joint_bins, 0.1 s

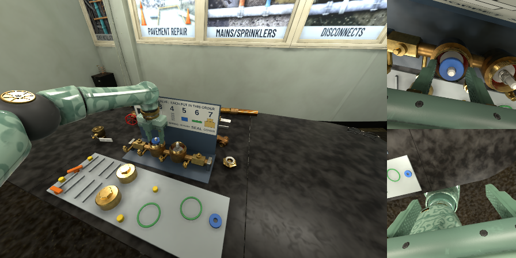R joints 160 61 -95 116 -111 156 -168, 339 -285 408, 0 -1 -100, -25 -97 0, 110. L joints 114 24 -114 59 136 -94 47, 660 220 107, -1 1 -100, -22 -98 -1, 50. Torso joints 203. Base. Head 6 36. Camera 215 9 501, 80 8 -59, 10 -100 0

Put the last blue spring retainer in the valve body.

129 128 128 128 128 129 127 255 137 128 123 134 135 126 132 115 127 128 128 128 128 128
